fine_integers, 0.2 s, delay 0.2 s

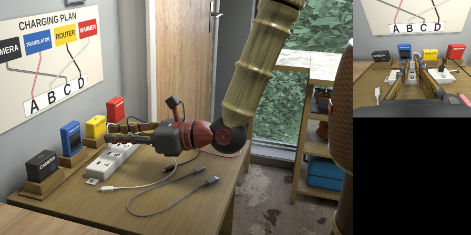R 723 328 79, 98 -7 -18, -7 -100 0, 15. Base. Camera 378 1036 457, 24 -89 -39, -96 -26 1
72262,32825,7861,23739,-813,19796,1495,0,0,0

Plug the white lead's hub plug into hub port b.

72379,32942,7619,23841,-790,19632,0,11,-3,2
